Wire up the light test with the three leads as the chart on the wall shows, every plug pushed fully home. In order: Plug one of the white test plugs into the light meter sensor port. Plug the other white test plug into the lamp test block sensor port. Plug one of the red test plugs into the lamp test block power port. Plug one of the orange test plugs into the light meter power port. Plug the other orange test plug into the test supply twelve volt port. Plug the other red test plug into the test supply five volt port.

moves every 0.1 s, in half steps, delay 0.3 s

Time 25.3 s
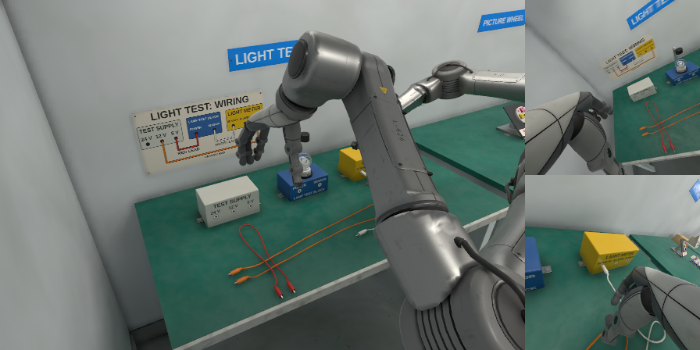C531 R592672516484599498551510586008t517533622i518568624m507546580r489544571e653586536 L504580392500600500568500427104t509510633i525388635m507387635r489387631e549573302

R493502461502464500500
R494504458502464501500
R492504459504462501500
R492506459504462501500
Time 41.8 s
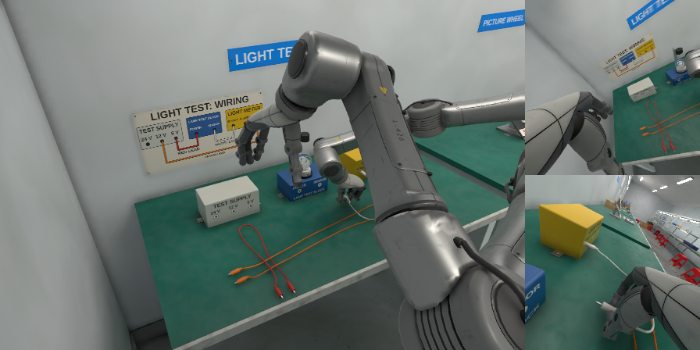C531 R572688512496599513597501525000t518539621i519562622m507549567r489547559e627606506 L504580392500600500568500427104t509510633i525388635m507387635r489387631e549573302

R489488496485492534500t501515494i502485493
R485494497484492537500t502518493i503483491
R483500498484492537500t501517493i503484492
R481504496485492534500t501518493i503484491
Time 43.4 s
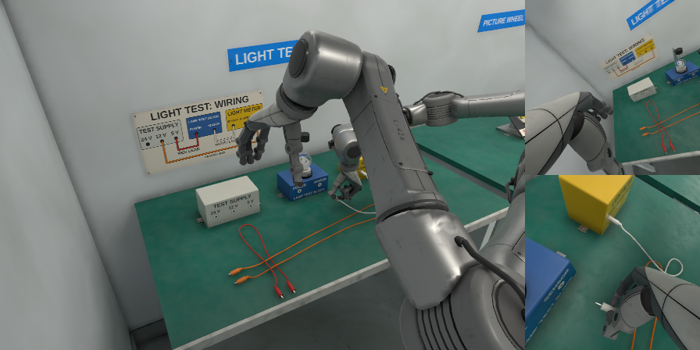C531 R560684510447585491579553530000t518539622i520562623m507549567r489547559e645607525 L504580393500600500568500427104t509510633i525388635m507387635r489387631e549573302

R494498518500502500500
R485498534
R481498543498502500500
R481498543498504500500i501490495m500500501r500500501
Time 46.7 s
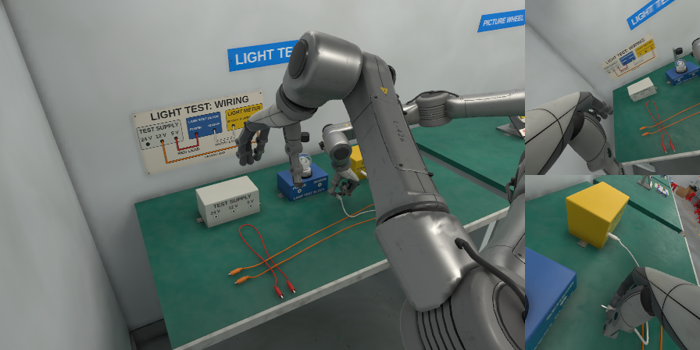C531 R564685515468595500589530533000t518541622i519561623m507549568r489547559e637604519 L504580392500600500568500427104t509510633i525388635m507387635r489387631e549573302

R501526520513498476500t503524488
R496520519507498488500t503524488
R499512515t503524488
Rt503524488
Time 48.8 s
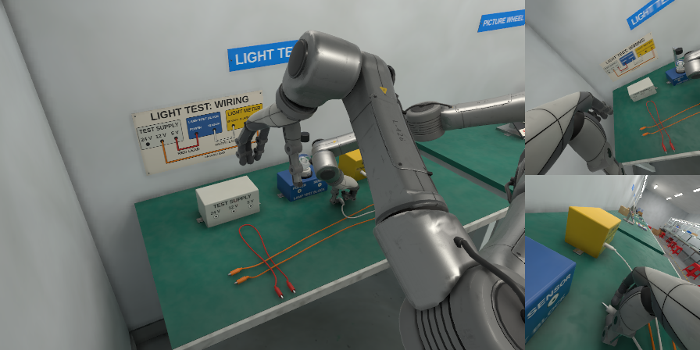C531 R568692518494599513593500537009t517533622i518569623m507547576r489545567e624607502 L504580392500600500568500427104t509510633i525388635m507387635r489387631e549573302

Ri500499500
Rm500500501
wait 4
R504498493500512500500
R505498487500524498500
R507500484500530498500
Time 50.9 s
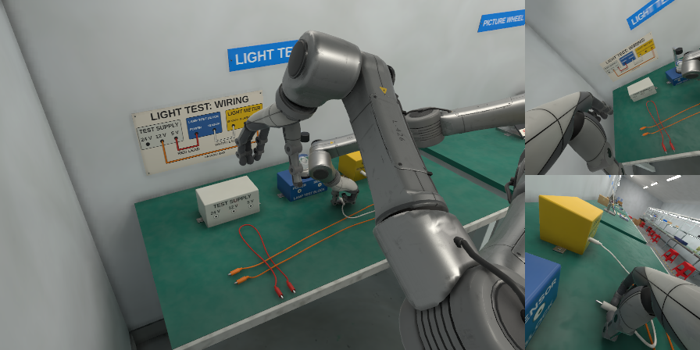C531 R569693515499599514599499516001t518538621i519564622m507547575r489543567e620609494 L504580392500600500568500427104t509510633i525388635m507387635r489387631e549573302

R504500501t501520491m500500497r500501497
Rt501518493i503482491m500500497
Rt501514495i503486493m500501497r500501498
Rt501517494i503483492r500501498
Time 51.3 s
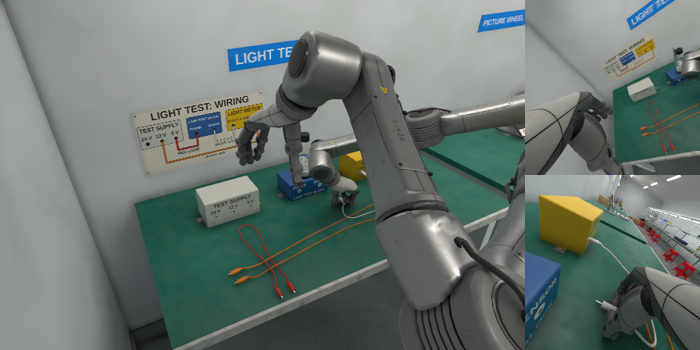C531 R569693515499599514599499516000t518540620i520562622m507547572r489544564e620609494 L504580392500600500568500427104t509510633i525388635m507387635r489387631e549573302

Rt501519492i503481490
Rt502520492i502480489
R504498499t502521491
R504478499500500502500t502521491
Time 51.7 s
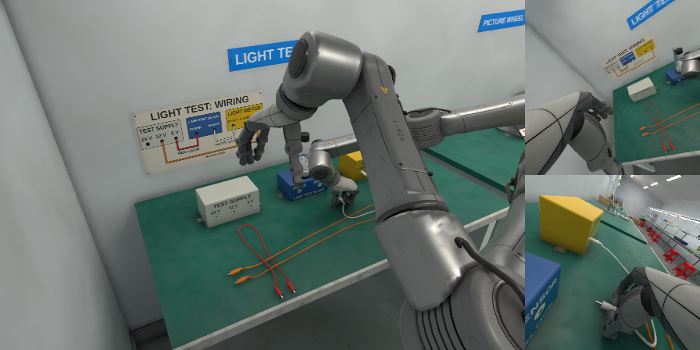C531 R569693515498599514599499516000t518540620i521562622m507548568r489546561e620609493 L504580392500600500568500427104t509510633i525388635m507387635r489387631e549573302

R506458499t502521491
R506462501t502521491i504480488
Rt502521491
Rt502519492i504481489
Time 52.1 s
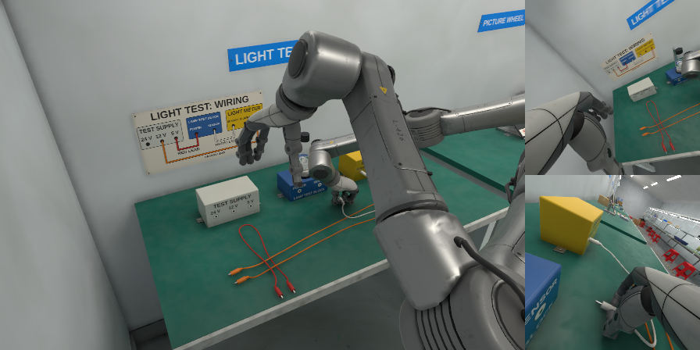C531 R568692515498599514599500517000t518541621i519562622m507549568r489546560e621608495 L504580392500600500568500427104t509510633i525388635m507387635r489387631e549573302

Rt501513495i502486493m500500499r500501499
Rt501508497i501491496
Rt501508497
R506496501t501508497
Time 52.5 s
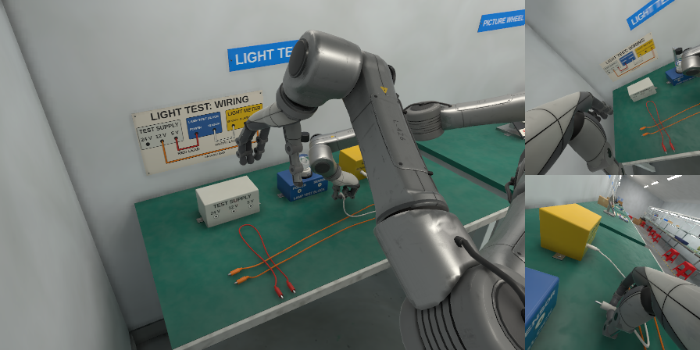C531 R569687515498599514599500516000t518541621i519562622m507549568r489546560e622606499 L504580392500600500568500427104t509510633i525388635m507387635r489387631e549573302

Rt501509497r500500501
hold
hold
R503488497495494515500
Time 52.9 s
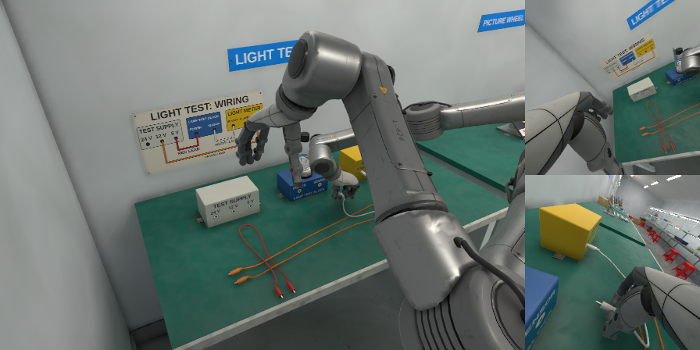C531 R569687515498599514599500516000t518540621i519562623m507549567r489547559e622606500 L504580392500600500568500427104t509510633i525388635m507387635r489387631e549573302

R503478495491488531500
R506474499488486538500t501510496i502490495m500500501
R503480497486488536500t501513495i502488494
R498486492486488536500t502515494i503485492
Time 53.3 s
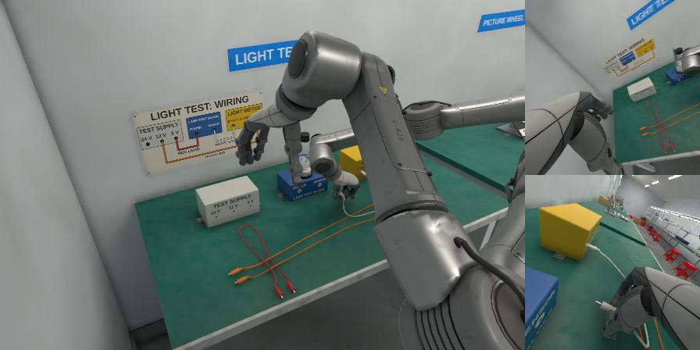C531 R568687515494599513598503518000t518540621i519562623m507549567r489547560e624605503 L504580392500600500568500427104t509510633i525388635m507387635r489387631e549573302

R492490492486486536500t502517493i504483491
R489496490486486536500t502519492i504481489e555516541
R489502490485486532500t502522490i504480487e550524529
R482508486489490523500t502522490
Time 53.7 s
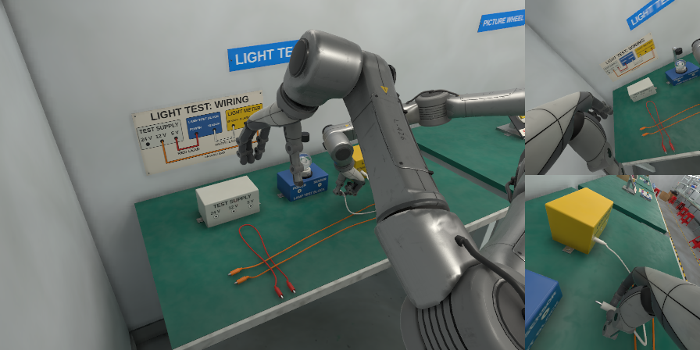C531 R567683514468595503592530526000t518540621i519562623m507549568r489547560e638604520 L505580393500600500568500427104t509510633i525388635m507387635r489387631e549573302

R477508483494496512500t502522490i504479487
R482506486t502520492i503480489
R494500493499500502500t502517493i503482490m500500499
Rt501512496i502488494r500500499
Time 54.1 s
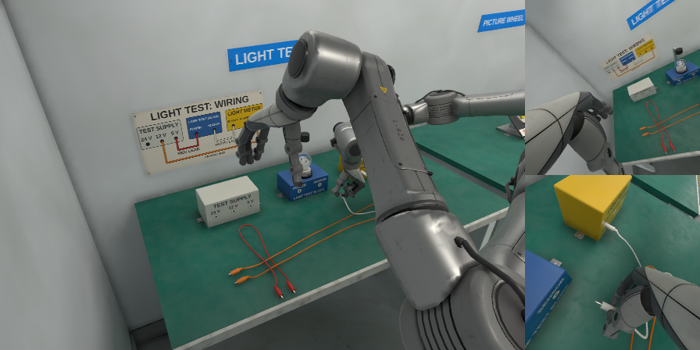C531 R563683511449585492580551530000t518541621i520562622m507549568r489547560e647607526 L504580393500600500568500427104t509510633i525388635m507387635r489387631e549573302

Rt501509497i502491496
Rt501509497
Rt501510496i501490495
hold
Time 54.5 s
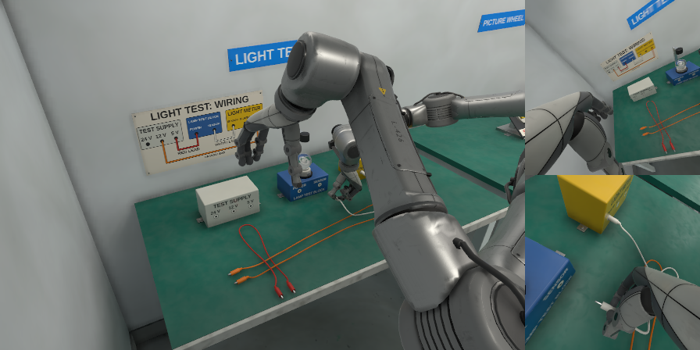C531 R560684509447584490579553529000t518540621i519562623m507549567r489547560e646608525 L504580392500600500568500427104t509510633i525388635m507387635r489387631e549573302

hold
hold
hold
hold
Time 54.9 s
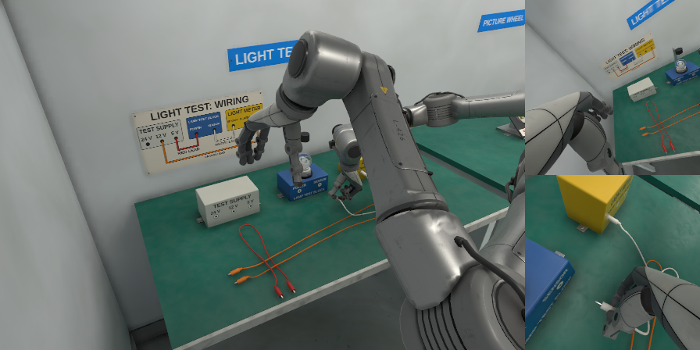C531 R561684509447584490579553529000t518540622i519562623m507549567r489547559e646608525 L504580392500600500568500427104t509510633i525388635m507387635r489387631e549573302

hold
hold
hold
R502498500
R500498500
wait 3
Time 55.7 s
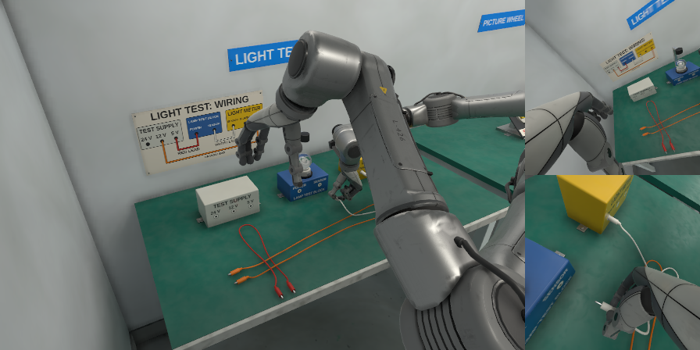C531 R561684509447584490579553529000t518540622i519562623m507549567r489547559e646608525 L504580392500600500568500427104t509510633i525388635m507387635r489387631e549573302

R494500518502500500500
R486500538502498501500
R480498546
R480498548502500501500t501513495i502487493m500500501r500500501
R480498546502500501500t502515494i503485492
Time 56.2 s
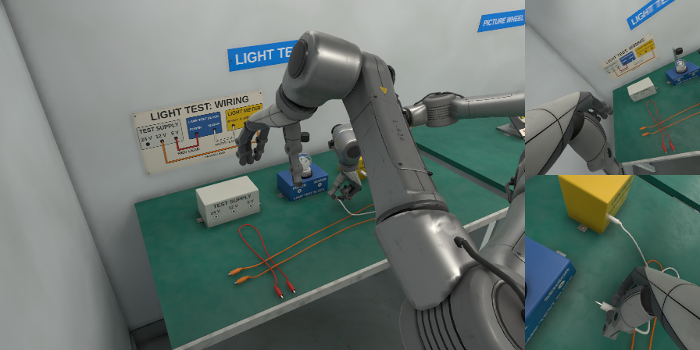C531 R560684510447584491579553530000t518540622i519562623m507549567r489547559e645608525 L504580392500600500568500427104t509510633i525388635m507387635r489387631e549573302

R483498541t502518493i504483490
R489496525t502520491i504480488
R498496511t503522489i505478486
Rt502517492i504483490m500500499
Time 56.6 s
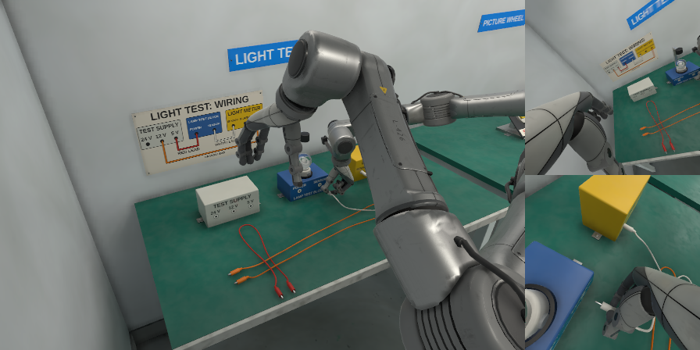C531 R555684520447584491579553531000t518540622i519562623m507549568r489547560e643606523 L504580393500600500568500427104t509510633i525388635m507387635r489387631e549573302

Rt502515494i503485492
Rt501515494
Rt502515494
Rt502515494i500485491m500500501
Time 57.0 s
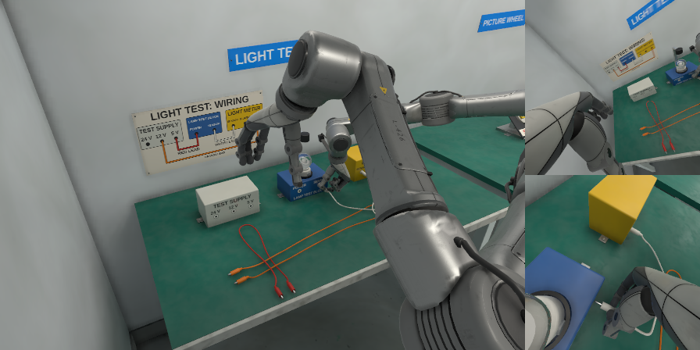C531 R553684524446584491579553531000t518540621i519561623m507549568r489547560e642606523 L504580392500600500568500427104t509510633i525388635m507387635r489387631e549573302

hold
Rt502510496i497490494
hold
hold
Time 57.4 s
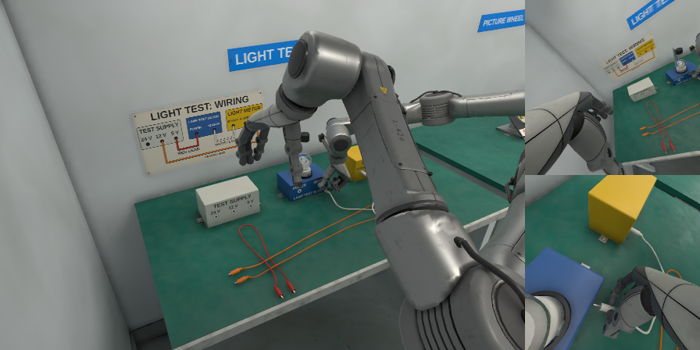C531 R553684524446584491579553531000t518541622i524561623m507549567r489547560e642606523 L504580392500600500568500427104t509510633i525388635m507387635r489387631e549573302

Ri500490495
R504498499
R513498485502500500500
R527500465503500497500
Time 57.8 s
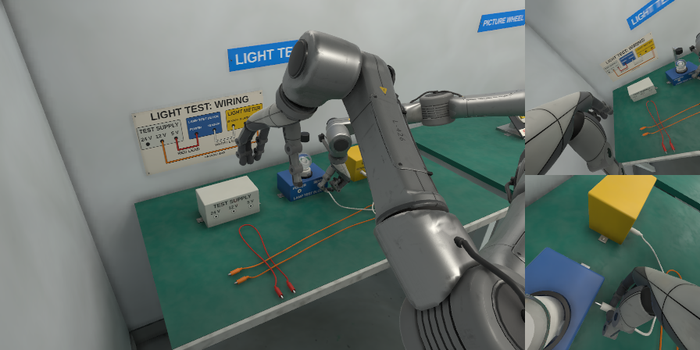C531 R553684524446584491579553531000t518540622i519561623m507549568r489547560e642606523 L504580392500600500568500427104t509510633i525388635m507387635r489387631e549573302

R545500455507500486500
R557500456511500475500t503512496i502490495
R561500461515500466500t503514494i503487493
R560502466516500463500t503517493i503485492
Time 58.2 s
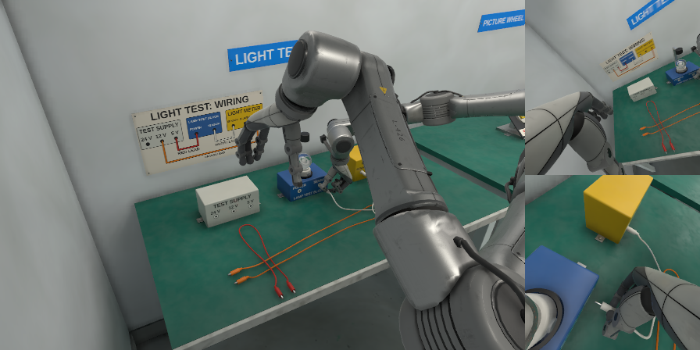C531 R556684521447585493579552532000t518540622i519561623m507549568r489547560e643606524 L504580392500600500568500427104t509510633i525388635m507387635r489387631e549573302

R558504468516500463500t503519491i503482490
R557504472516500463500t504521490i503480488
R543516490514500464500t504524488i504478486
R522526513513502466500t504524489
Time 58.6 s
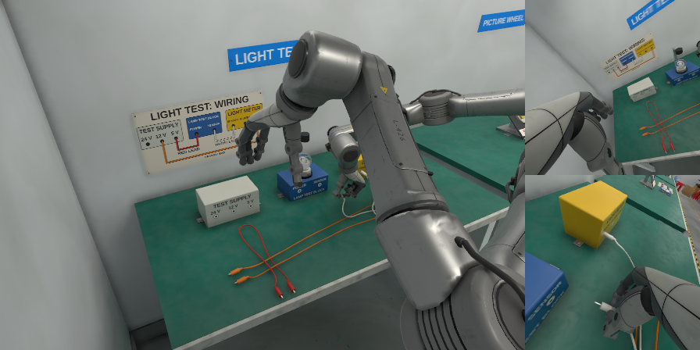C531 R566685513462593500587535535000t518540622i520561623m507549568r489547560e640604522 L504580392500600500568500427104t509510633i525388635m507387635r489387631e549573302

R505530523509502475500t504523489
R497522521506500488500t504523489
R497512515
hold
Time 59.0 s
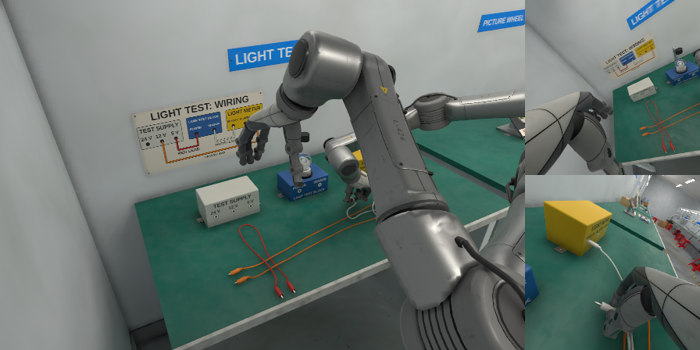C531 R577689511489599511593506537000t518541622i520561623m507549568r489547560e634606515 L504580392500600500568500427104t509510633i525388635m507387635r489387631e549573302

hold
R502498500
Rt504520491i503481489
Rt501509497i501492496
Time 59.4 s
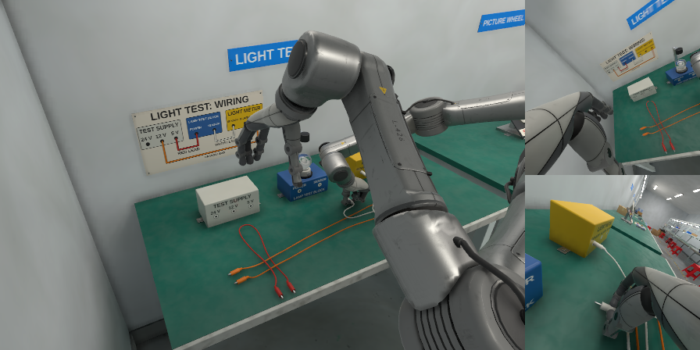C531 R577692515495599513593500537000t518541622i520561623m507549568r489547560e631607511 L504580392500600500568500427104t509510633i525388635m507387635r489387631e549573302

Rt500499500i501500500
Ri500501500
hold
Rt500500499i500500499
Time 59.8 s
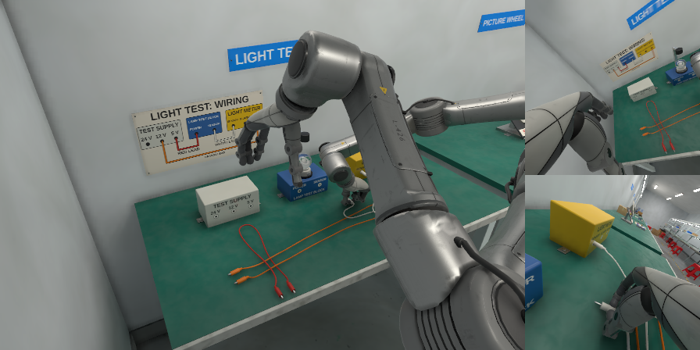C531 R576692514494599513593500538000t518540622i520561623m507549568r489547560e631607511 L504580392500600500568500427104t509510633i525388635m507387635r489387631e549573302

Rt500498500i500501500
Rt500496500i500504500
Rt499496500
Rt500498500i500502500
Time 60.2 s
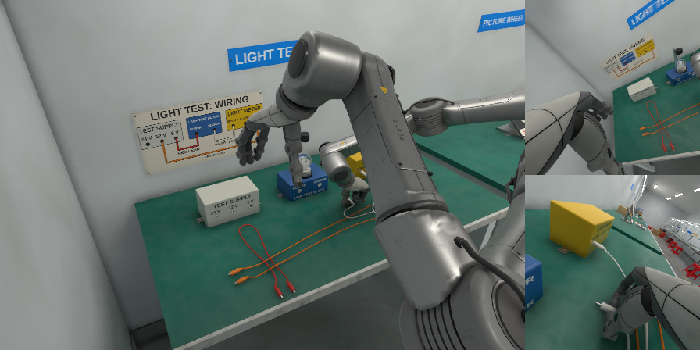C531 R576692515494599513593500538001t518538622i520563623m507549568r489547560e631607511 L504580392500600500568500427104t509510633i525388635m507387635r489387631e549573302

Rt500499500i499501500m500499504r500498504
Rt500499500m500498507r500499505
Rm500498508r500499506
Ri499501501m500500507r500499506
